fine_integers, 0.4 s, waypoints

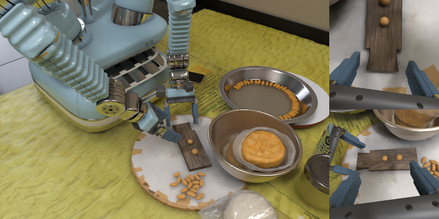R 472 -80 140, 28 65 -71, 92 -39 0, 94. L 426 37 49, 41 -31 -86, -61 -79 -1, 88. Camera 867 -502 708, -53 54 -65, 72 70 0
47206,-7992,13985,-21453,-14194,-8827,9393,42583,3651,4914,27227,-9341,7548,8766

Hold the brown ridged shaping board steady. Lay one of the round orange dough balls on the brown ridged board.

46956,-8406,14230,-21468,-14099,-8912,9394,40804,4988,11034,27217,-9370,7567,9038
